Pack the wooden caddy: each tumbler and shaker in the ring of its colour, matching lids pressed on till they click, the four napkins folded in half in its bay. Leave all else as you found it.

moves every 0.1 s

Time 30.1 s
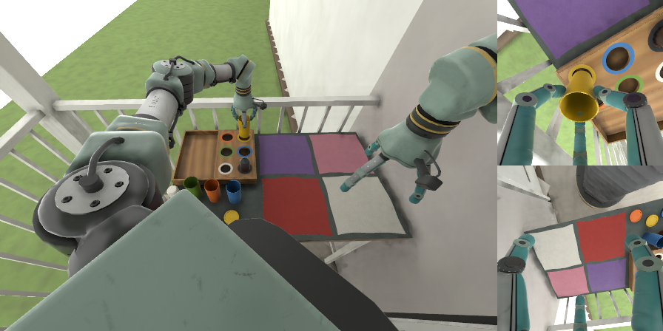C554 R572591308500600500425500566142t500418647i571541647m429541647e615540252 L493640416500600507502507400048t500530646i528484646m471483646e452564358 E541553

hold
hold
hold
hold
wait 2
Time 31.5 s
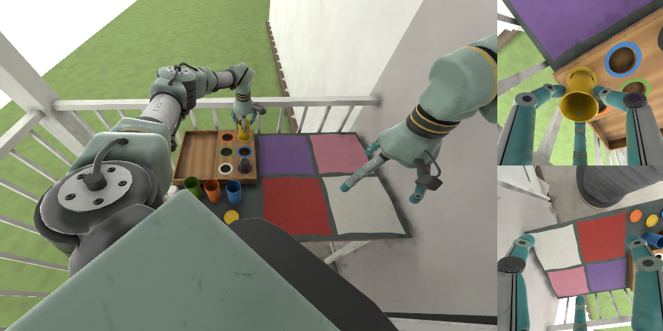C554 R572591308500600500425500566142t500418647i571541647m429541647e615540252 L493646416500600508502508400048t500530646i528483646m471483646e453567357 E541553

L500506499
L500506498
L500506498
L500507498
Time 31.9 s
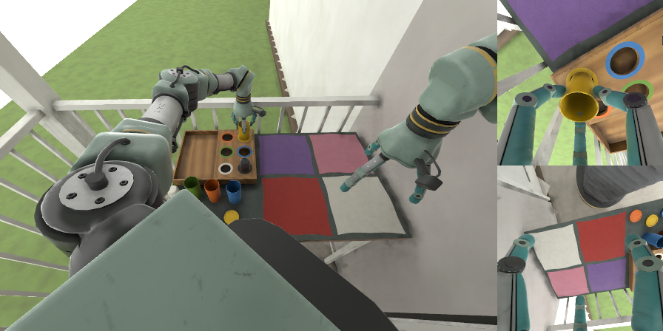C554 R572591308500600500425500566142t500418647i571541647m429541647e615540252 L493649416500600508502508400048t500530646i528483646m471483646e454568357 E541553

L500507499
L500507499
L500506499
L500506498
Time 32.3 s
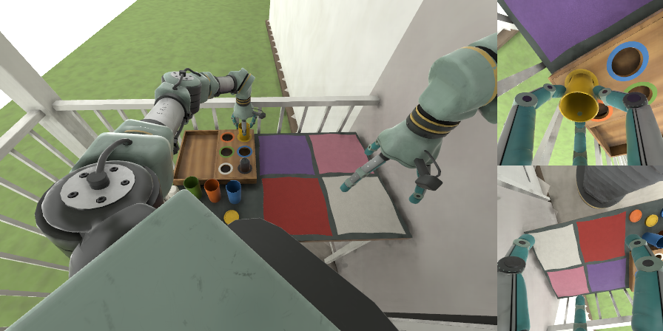C554 R572591308500600500425500566142t500418647i571541647m429541647e615540252 L493652417500600508502508400048t500530646i528483646m471483646e455570357 E541553

L500505498
L500504498
L500499499
hold
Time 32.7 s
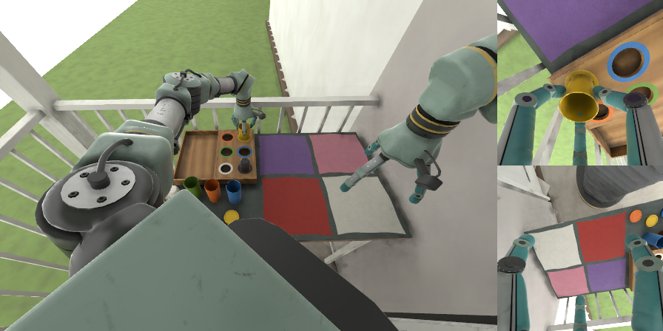C554 R572591308500600500425500566142t500418647i571541647m429541647e615540253 L493652417500600508502508400048t500530646i528483646m471483646e456570357 E541553

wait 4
Lt500492497i489506496m511506496
Lt500498499i497502499m503502499
Lt500501500i501500500m499500500
Lt500502500i502499500m498499500
L500500498t500503500i503498500m497498500
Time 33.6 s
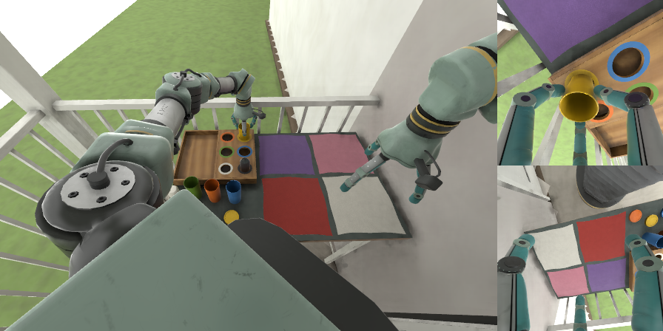C554 R572591308500600500425500566142t500418647i571541647m429541647e615540253 L493652417500600508502508400053t500532646i530482646m469482646e456570357 E541553

Lt500505500i503498500m496498500
Lt500510500i507496500m493496500
Lm495497500
hold
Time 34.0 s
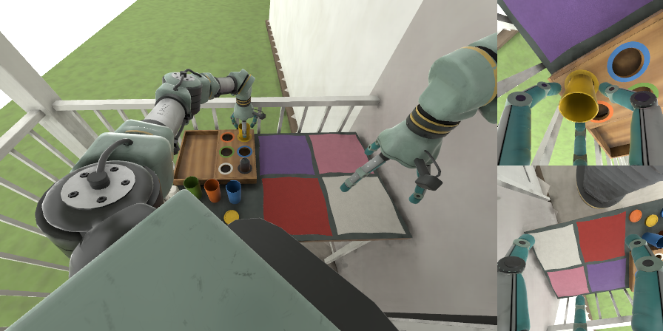C554 R572591308500600500425500566142t500418647i571541647m429541647e615540252 L493652417500600508502508400068t500542646i536479646m463479646e455570357 E541553

hold
hold
Lm500500501
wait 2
L500495499t500501500i501500500m499499500
L500490498
L499481498
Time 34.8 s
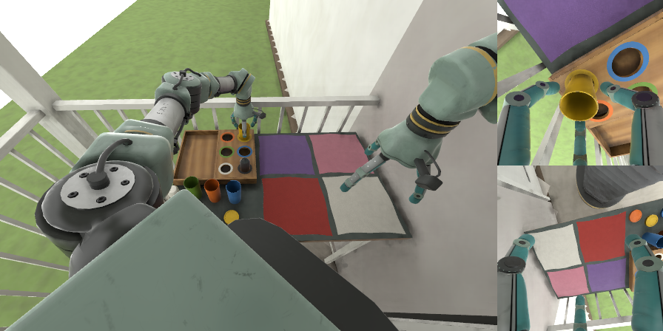C554 R572591308500600500425500566142t500418647i571541647m429541647e615540252 L493651417500600508503508400071t500543646i537478646m462478647e455570357 E541553

L499474496
L498473484500502500500
L497478469499504500500
L495487455499505500500
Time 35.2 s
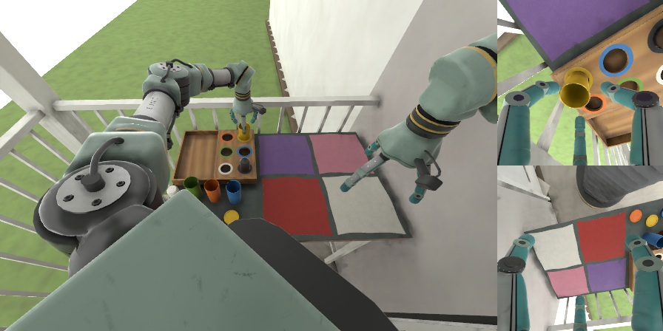C554 R572591308500600500425500566142t500418647i571541647m429541647e615540252 L493643412500600508500508400071t500543646i538478646m462478647e447564357 E541553

L494494448498506500500
L493499444498507500500
L494501443498507500500
L494501443498507500500
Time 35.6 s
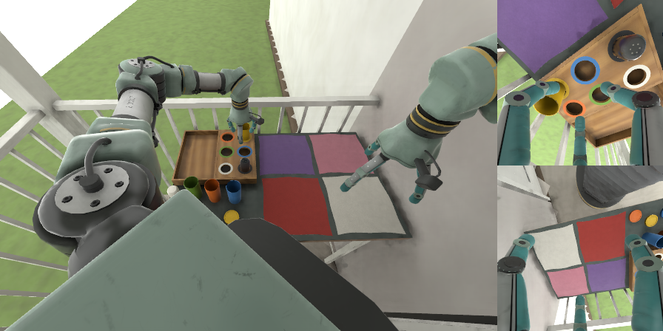C554 R572591308500600500425500566142t500418647i571541647m429541647e615540253 L491641397501600506494506400071t500543646i538478646m462478647e434561354 E541553

L494501443498507501500
L493501443498507501500
L494501443498507501500
L494502443498507500500
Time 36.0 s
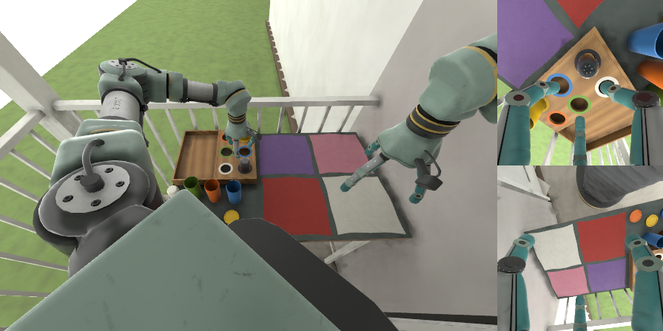C554 R572591308500600500425500566142t500418647i571541647m429541647e615540253 L489642375500600505484505401071t500543646i538478646m462478647e425561351 E541553

L494502443498507500500
L493501443498507500500
L494501443498507500500
L494501444498507501500
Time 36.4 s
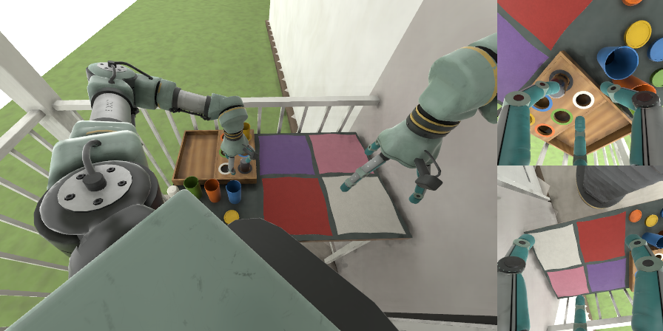C554 R572591308500600500425500566142t500418647i571541647m429541647e615540253 L487642358501600503477503403071t500543646i538478646m462478647e420561349 E541553

L494502447498506501500
L495505455498505500500
L496509464498504500500
L498511477
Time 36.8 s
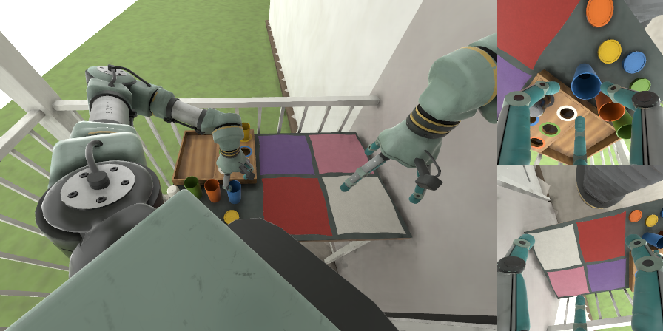C554 R572591308500600500425500566142t500418647i571541647m429541647e615540253 L485643341500600501470501405071t500543646i538478646m462478647e419563348 E541553

L499511488
hold
L500504498
hold
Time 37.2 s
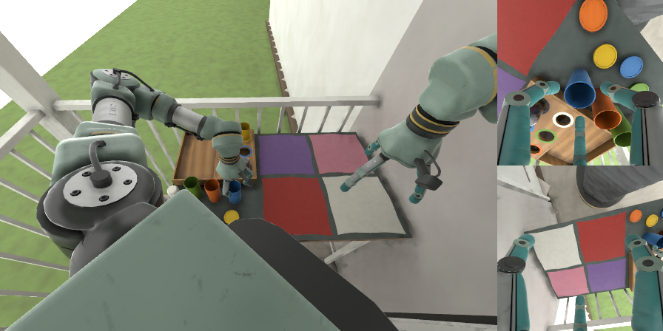C554 R572591308500600500425500566142t500418647i571541647m429541647e615540253 L485647337500600500469500405071t500543646i538478646m462478647e420564348 E541553

hold
hold
L500502499
L500504500
L499508500
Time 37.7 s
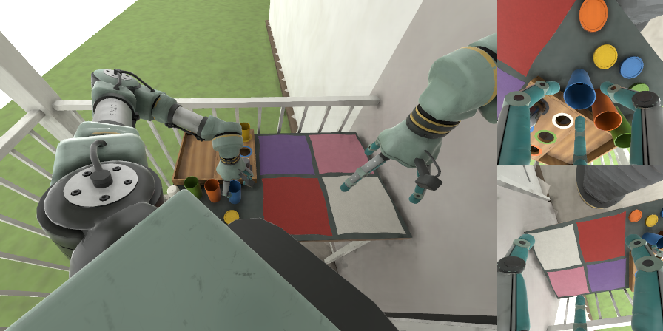C554 R572591308500600500425500566142t500418647i571541647m429541647e615540253 L485648337500600500469500405071t500543646i538478646m462478647e420565348 E541553

L499512500
L499515499
L500516499
L500513500
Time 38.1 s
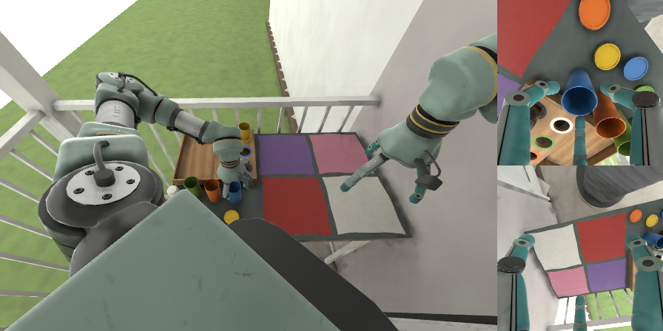C554 R572591308500600500425500566142t500418647i571541647m429541647e615540253 L485652337500600500469500405071t500543646i538478646m462478647e421567348 E541553

L501508500
L500504499
hold
hold
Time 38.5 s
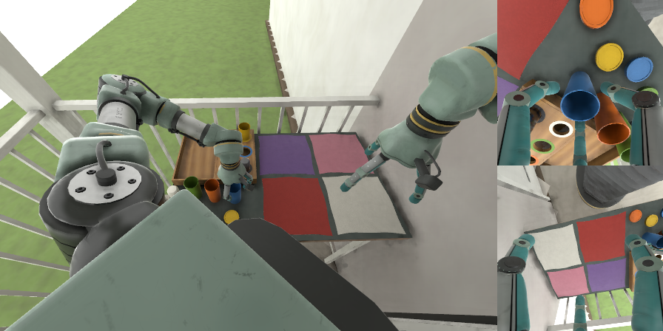C554 R572591308500600500425500566142t500418647i571541647m429541647e615540253 L485654337500600500469500405071t500543646i538478646m462478647e421568348 E541553

hold
Lt500496501i497502501m504502500
Li496502501m504503500
Lt500495500m504503500
Lt500495500i495503500m504503500
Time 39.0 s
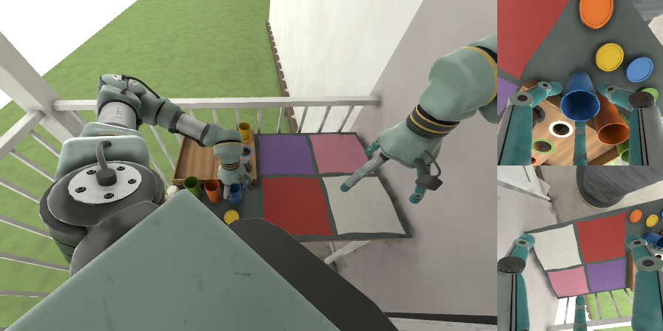C554 R572591308500600500425500566142t500418647i571541647m429541647e615540253 L485654337500600500469500405063t500539647i534480647m465480647e421568348 E541553

Lt500494500i495503500m505503500
Lt500495500i495503500
Lt500495500i495503500m505502500
Lt500494500i495503500m505502500
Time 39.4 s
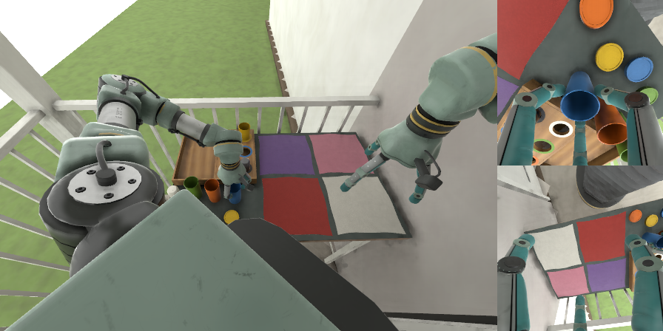C554 R572591308500600500425500566142t500418647i571541647m429541647e615540253 L485654337500600500469500405052t500533647i529483647m470483647e421568348 E541553

Lt500497500i495503500m505503500
Lt500495498i494504498m506504498
Lt500491496i487507495m512508495
Lt500486495i482510492m518510493
Lm517510493
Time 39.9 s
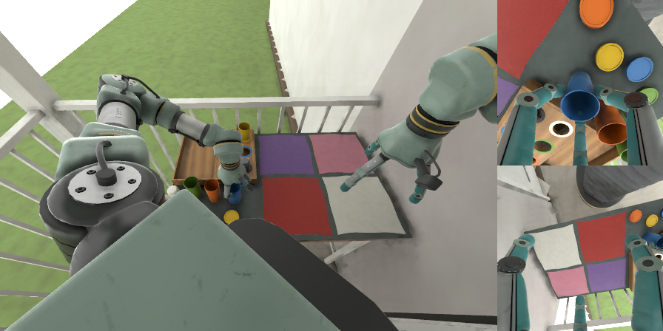C554 R572591308500600500425500566142t500418647i571541647m429541647e615540253 L485654337500600500469500405048t500532646i527484647m471484647e421568348 E541553

hold
Li484509493
hold
L500500499
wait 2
L500496499
